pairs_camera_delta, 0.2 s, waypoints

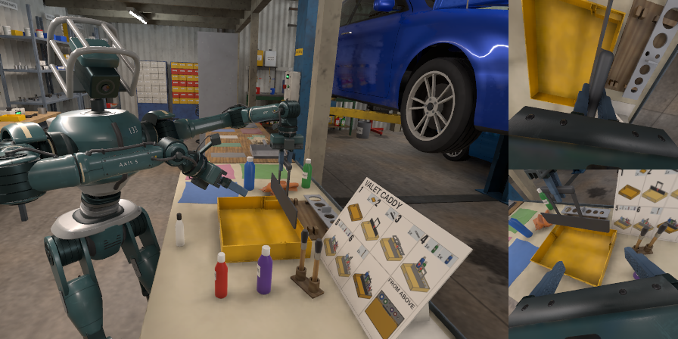R -67 44 873, 62 42 66, 61 27 -74, 110. L 111 -8 1121, -4 95 31, 99 -1 17, 16. Base. Camera 588, 4 -95 -31

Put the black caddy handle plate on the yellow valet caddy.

R: position x=+0 y=+0 z=-1 rotation rx=-0.1 ry=+0.2 rz=-0.8 | L: position x=-32 y=+19 z=-20 rotation rx=+0.1 ry=+0.9 rz=-0.2 grip=-16 | base forward=+0 left=+0 turn_left=+0.0
